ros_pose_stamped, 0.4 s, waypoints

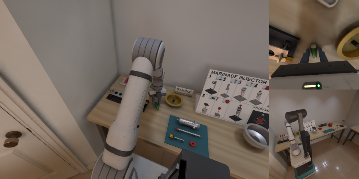R 31 -511 24, -13 20 -97, -85 -52 0, 31. Base. Head -67 43. Camera -44 74 693, 28 -67 -68, -92 -39 0
pose: {position: {x: 0.0314, y: -0.5110, z: 0.0237}, orientation: {x: -0.865, y: 0.487, z: 0.106, w: 0.057}}
gripper: {position: 0.0306}
base: {forward: 0.0000, left: 0.0000, turn_left: 0.000}
head: {pan: -1.174, tilt: 0.751}

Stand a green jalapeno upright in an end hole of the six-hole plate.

pose: {position: {x: 0.0331, y: -0.5140, z: 0.0232}, orientation: {x: -0.814, y: 0.457, z: 0.312, w: 0.176}}
base: {forward: 0.0001, left: 0.0000, turn_left: 0.000}
